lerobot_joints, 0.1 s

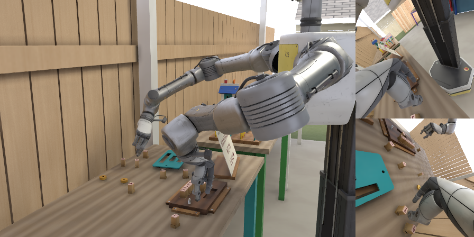R joints 58 64 -76 83 125 -40 -99, 678 -326 75, 39 5 -92, -13 99 0, 13, tips 15 30 134, 17 72 135, 7 47 80, -11 44 72. L joints 53 70 -73 130 102 -55 -62, 407 196 113, 0 0 -100, 51 86 0, 25, tips 14 -22 134, 16 -80 136, 7 -47 80, -11 -44 71. Torso joints 841. Base. Camera 448 1145 543, 3 -98 -21, -100 -3 -1
{"right_j1.pos": 57.8, "right_j2.pos": 63.8, "right_j3.pos": -75.7, "right_j4.pos": 83.1, "right_j5.pos": 125.5, "right_j6.pos": -39.9, "right_j7.pos": -99.2, "right_grip.pos": 13, "right_thumb_x.pos": 15.1, "right_thumb_y.pos": 29.5, "right_thumb_z.pos": 133.8, "right_index_x.pos": 16.7, "right_index_y.pos": 71.6, "right_index_z.pos": 135.3, "right_middle_x.pos": 7.0, "right_middle_y.pos": 46.8, "right_middle_z.pos": 80.3, "right_ring_x.pos": -10.8, "right_ring_y.pos": 43.6, "right_ring_z.pos": 71.7, "left_j1.pos": 52.6, "left_j2.pos": 69.7, "left_j3.pos": -73.2, "left_j4.pos": 129.5, "left_j5.pos": 102.3, "left_j6.pos": -54.8, "left_j7.pos": -62.4, "left_grip.pos": 24, "left_thumb_x.pos": 13.9, "left_thumb_y.pos": -22.5, "left_thumb_z.pos": 134.2, "left_index_x.pos": 16.5, "left_index_y.pos": -79.6, "left_index_z.pos": 135.7, "left_middle_x.pos": 7.2, "left_middle_y.pos": -46.9, "left_middle_z.pos": 79.5, "left_ring_x.pos": -10.6, "left_ring_y.pos": -43.6, "left_ring_z.pos": 71.1, "t1.pos": 841.4, "forward.pos": 0.0, "left.pos": 0.0, "turn_left.pos": 0.0}

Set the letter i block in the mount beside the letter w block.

{"right_j1.pos": 56.7, "right_j2.pos": 63.3, "right_j3.pos": -75.5, "right_j4.pos": 82.2, "right_j5.pos": 125.2, "right_j6.pos": -36.8, "right_j7.pos": -99.9, "right_grip.pos": 13, "right_thumb_x.pos": 15.3, "right_thumb_y.pos": 29.8, "right_thumb_z.pos": 133.9, "right_index_x.pos": 16.6, "right_index_y.pos": 70.7, "right_index_z.pos": 135.2, "right_middle_x.pos": 6.6, "right_middle_y.pos": 47.0, "right_middle_z.pos": 80.3, "right_ring_x.pos": -10.8, "right_ring_y.pos": 43.6, "right_ring_z.pos": 71.8, "left_j1.pos": 52.6, "left_j2.pos": 69.7, "left_j3.pos": -73.2, "left_j4.pos": 129.6, "left_j5.pos": 102.3, "left_j6.pos": -54.8, "left_j7.pos": -62.4, "left_grip.pos": 24, "left_thumb_x.pos": 13.6, "left_thumb_y.pos": -22.6, "left_thumb_z.pos": 134.2, "left_index_x.pos": 16.5, "left_index_y.pos": -79.6, "left_index_z.pos": 135.7, "left_middle_x.pos": 7.1, "left_middle_y.pos": -47.3, "left_middle_z.pos": 78.9, "left_ring_x.pos": -10.6, "left_ring_y.pos": -43.8, "left_ring_z.pos": 70.8, "t1.pos": 840.8, "forward.pos": 0.0, "left.pos": 0.0, "turn_left.pos": 0.0}
